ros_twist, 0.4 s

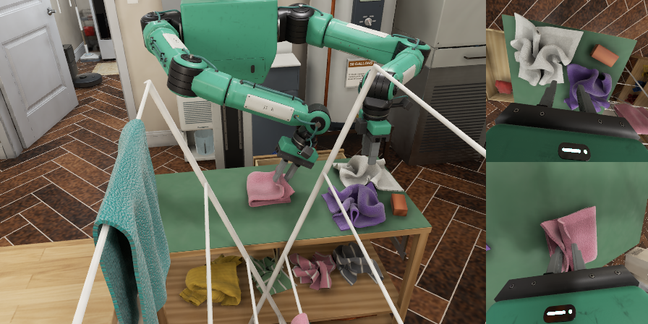R 568 100 885, 1 -47 -89, -2 -89 46, 19. L 600 343 960, 0 0 -100, 100 -2 0, 41. Base. Camera 1498 -81 1531, -85 7 -53, 10 99 -4

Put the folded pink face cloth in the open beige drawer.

right_twist: {linear: {x: -0.001, y: 0.009, z: 0.003}, angular: {x: 0.15, y: 0.01, z: 0.00}}
right_gripper: {position: 0.047}
left_twist: {linear: {x: 0.000, y: 0.000, z: 0.000}, angular: {x: 0.00, y: 0.00, z: 0.00}}
left_gripper: {position: 0.041}
cmd_vel: {linear: {x: 0.000, y: 0.000}, angular: {z: 0.000}}
